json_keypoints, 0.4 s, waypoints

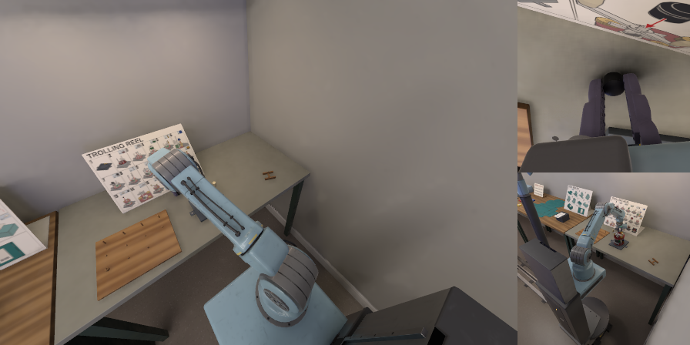R 707 130 816, 0 0 -100, 48 -87 0, 18. Base. Camera 5 135 1513, 57 -44 -70, -61 -79 0
{"arm": {"points": [707.5, 129.5, 936.3, 697.9, 146.2, 816.4, 716.4, 112.8, 816.3]}, "base": [0.0, 0.0, 0.000]}

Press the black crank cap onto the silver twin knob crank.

{"arm": {"points": [705.1, 127.8, 973.0, 697.8, 140.3, 853.0, 711.5, 115.1, 853.0]}, "base": [0.0, 0.2, 0.000]}
